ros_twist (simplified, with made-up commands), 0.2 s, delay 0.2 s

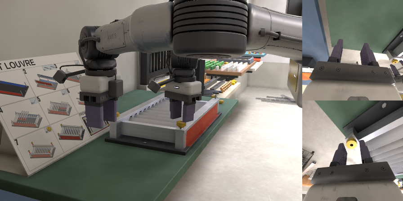R 383 102 109, 0 0 -100, 87 -49 0, 36. L 520 342 151, 0 0 -100, -11 -99 0, 48. Base. Camera 199 1008 365, 29 -93 -23, -95 -30 2

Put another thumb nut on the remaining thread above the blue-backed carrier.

right_twist: {linear: {x: -0.003, y: -0.239, z: 0.009}, angular: {x: 0.01, y: -0.01, z: -0.19}}
right_gripper: {position: 0.045}
left_twist: {linear: {x: 0.000, y: 0.000, z: 0.000}, angular: {x: 0.00, y: 0.00, z: 0.00}}
left_gripper: {position: 0.048}
cmd_vel: {linear: {x: 0.000, y: 0.000}, angular: {z: 0.00}}
